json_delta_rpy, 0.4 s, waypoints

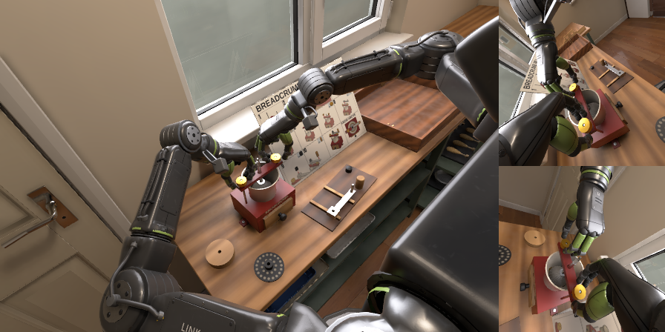R 493 -60 178, 0 -1 -100, 69 73 -1, 32, tips 14 23 124, 24 70 125, 6 70 125, -10 42 58, -22 41 53. L 494 66 179, 1 0 -100, -3 100 0, 34, tips 14 -23 124, 23 -71 125, 7 -72 125, -10 -42 60, -22 -40 54. Base. Camera 63 296 682, 62 -38 -69, -62 -77 -13

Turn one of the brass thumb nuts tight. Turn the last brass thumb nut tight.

{"right": {"position": {"x": 0.8, "y": 0.6, "z": -0.9}, "rotation": {"roll": 0.2, "pitch": 0.1, "yaw": 38.6}, "grip": 0.34, "thumb": {"thumb_x": 0.1, "thumb_y": -0.3, "thumb_z": 0.0}, "index": {"index_x": 0.0, "index_y": 0.1, "index_z": 0.0}, "middle": {"middle_x": 0.0, "middle_y": 1.1, "middle_z": 0.0}, "ring": {"ring_x": 0.0, "ring_y": -0.5, "ring_z": 6.0}, "little": {"little_x": 0.3, "little_y": -0.9, "little_z": 4.9}}, "left": {"position": {"x": -0.5, "y": -1.3, "z": -0.4}, "rotation": {"roll": -0.2, "pitch": 0.1, "yaw": 38.3}, "thumb": {"thumb_x": 0.1, "thumb_y": 0.3, "thumb_z": 0.1}, "index": {"index_x": 0.0, "index_y": 0.1, "index_z": 0.0}, "middle": {"middle_x": 0.0, "middle_y": 0.7, "middle_z": -0.3}, "ring": {"ring_x": 0.1, "ring_y": 1.6, "ring_z": 6.1}, "little": {"little_x": 0.8, "little_y": 1.1, "little_z": 4.6}}, "base": {"forward": 0.0, "left": -0.1, "turn_left": 0.0}}
